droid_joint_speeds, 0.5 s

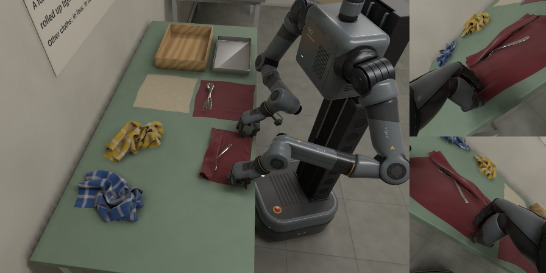R joints 19 19 -78 116 -16 -108 99, 355 30 17, 1 1 -100, 94 -35 1, 17, tips 17 29 124, 25 63 125, 6 63 125, -13 40 67. L joints -14 45 -16 126 31 -58 11, 455 259 16, 0 0 -100, -93 38 0, 20, tips 17 -28 123, 25 -64 124, 6 -64 124, -13 -40 67. Torso joints 666. Base. Camera 729 864 963, -15 -66 -73, -98 21 1

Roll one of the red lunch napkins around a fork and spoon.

[0.01, 0.01, 0.02, -0.01, 0.01, 0.02, -0.01, 1.00, 0.000, 0.013, 0.000, -0.002, -0.019, -0.001, 0.000, -0.016, 0.000, 0.000, 0.000, 0.000, 0.04, -0.01, -0.02, -0.03, 0.00, -0.01, 0.00, 0.94, 0.000, -0.008, 0.000, -0.001, 0.012, 0.000, 0.000, 0.014, 0.000, 0.000, 0.000, 0.000, 0.000, 0.000, 0.000, 0.000]
